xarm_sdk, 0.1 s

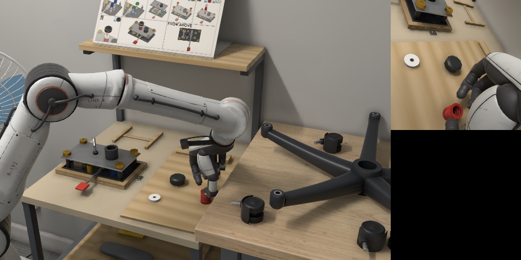R 525 -326 54, -6 -5 -100, 70 71 -8, 25, tips 24 34 155, 23 99 157, 9 62 105, -14 57 94, -31 56 85. Base. Camera -494 -785 785, 81 39 -44, 43 -90 1
arm.set_servo_cartesian([525.4, -326.1, 53.8, -175.3, -0.3, 135.2])
arm.set_gripper_position(157)
arm.move_thumb(23.5, 34.0, 155.0)
arm.move_index(23.4, 99.1, 156.9)
arm.move_middle(8.7, 61.9, 105.5)
arm.move_ring(-13.6, 56.9, 93.7)
arm.move_little(-30.6, 55.6, 84.8)
base.move(0.0, 0.0, 0.0)

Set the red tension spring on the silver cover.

arm.set_servo_cartesian([523.4, -330.7, 51.3, -174.4, -0.2, 135.5])
arm.move_thumb(23.9, 33.8, 154.5)
arm.move_index(23.1, 98.9, 157.2)
arm.move_middle(8.4, 61.9, 105.6)
arm.move_ring(-13.6, 56.9, 93.8)
arm.move_little(-30.4, 55.7, 84.9)
